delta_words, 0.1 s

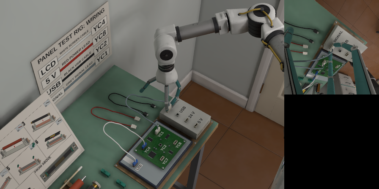R 111 1355 1047, 9 99 -11, 82 -13 -55, 98, tips 0 -132 181, 17 5 202, -17 4 202. Base. Camera 1437, 0 78 63, 100 0 0

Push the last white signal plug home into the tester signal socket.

R down 2 tipaway 2 tipright 2 close 15t500500500i480496494m521499494 B500500500
